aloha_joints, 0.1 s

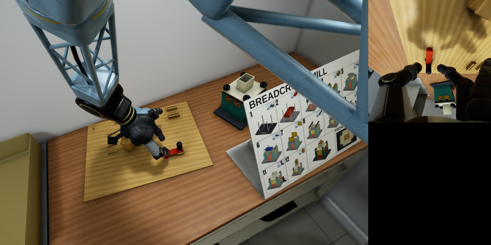R joints -43 52 -19 99 -7 45 46, 646 227 90, -3 -40 -92, 98 -18 4, 37, tips 0 -31 176, 30 124 158, 0 29 178, -30 125 157. Torso joints 628. Base. Camera 220 311 653, 62 -25 -74, -45 -89 -8
[-0.754, 0.901, -0.324, 1.729, -0.123, 0.783, 0.802, 0.24, 0.000, -0.031, 0.176, 0.030, 0.124, 0.158, 0.000, 0.029, 0.178, -0.030, 0.125, 0.157, 0.628, 0.000, 0.000, 0.000]

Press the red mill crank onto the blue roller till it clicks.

[-0.755, 0.900, -0.324, 1.730, -0.123, 0.782, 0.803, 0.25, 0.000, -0.031, 0.176, 0.030, 0.124, 0.158, 0.000, 0.029, 0.178, -0.030, 0.125, 0.157, 0.628, 0.000, 0.000, 0.000]
